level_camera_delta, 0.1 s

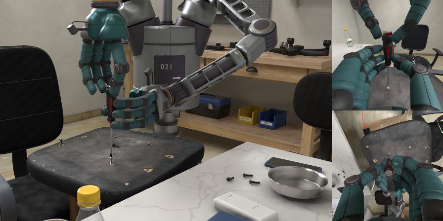R -176 231 1219, 1 100 0, -64 1 77, 37, tips 0 -34 232, 37 31 234, 0 31 234, -37 31 235. L -162 322 1238, -60 1 -80, -80 0 60, 19, tips 0 25 231, 37 -27 235, 0 -22 235, -37 -16 235. Camera 461, 0 25 97, 100 -1 0

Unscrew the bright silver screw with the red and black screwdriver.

R496499506501551501499t500500500i500500500m500500501r500500500 L500500500500500500485t500496499i500504499m500504498r500504498
